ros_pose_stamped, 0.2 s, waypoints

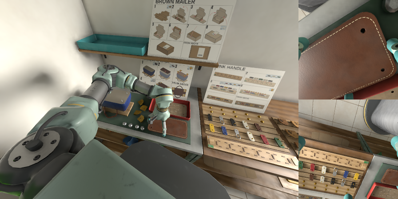R 330 -349 1117, 0 0 -100, 0 100 0, 142, tips 0 -82 147, 71 41 147, -71 41 147. L 412 148 844, -1 0 -100, -27 96 0, 133, tips 0 75 148, 67 -37 147, -64 -36 147. Base. Camera 95 39 1407, 59 35 -72, 50 -86 0
right_pose: {position: {x: 0.3299, y: -0.3489, z: 1.1167}, orientation: {x: 0.000, y: 1.000, z: 0.000, w: 0.001}}
right_gripper: {position: 0.1421}
right_thumb: {thumb_x: 0.0000, thumb_y: -0.0818, thumb_z: 0.1467}
right_index: {index_x: 0.0707, index_y: 0.0408, index_z: 0.1467}
right_middle: {middle_x: -0.0707, middle_y: 0.0408, middle_z: 0.1467}
left_pose: {position: {x: 0.4115, y: 0.1478, z: 0.8438}, orientation: {x: 0.134, y: -0.991, z: -0.001, w: 0.004}}
left_gripper: {position: 0.1334}
left_thumb: {thumb_x: 0.0000, thumb_y: 0.0745, thumb_z: 0.1479}
left_index: {index_x: 0.0667, index_y: -0.0371, index_z: 0.1474}
left_middle: {middle_x: -0.0640, middle_y: -0.0356, middle_z: 0.1473}
base: {forward: 0.0000, left: 0.0000, turn_left: 0.000}

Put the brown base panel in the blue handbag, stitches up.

right_pose: {position: {x: 0.3298, y: -0.3489, z: 1.1168}, orientation: {x: 0.000, y: 1.000, z: 0.000, w: 0.001}}
left_pose: {position: {x: 0.4118, y: 0.1477, z: 0.8600}, orientation: {x: 0.134, y: -0.991, z: 0.000, w: 0.003}}
left_gripper: {position: 0.1185}
left_thumb: {thumb_x: 0.0000, thumb_y: 0.0652, thumb_z: 0.1498}
left_index: {index_x: 0.0502, index_y: -0.0296, index_z: 0.1511}
left_middle: {middle_x: -0.0470, middle_y: -0.0279, middle_z: 0.1502}
base: {forward: 0.0000, left: -0.0001, turn_left: 0.000}
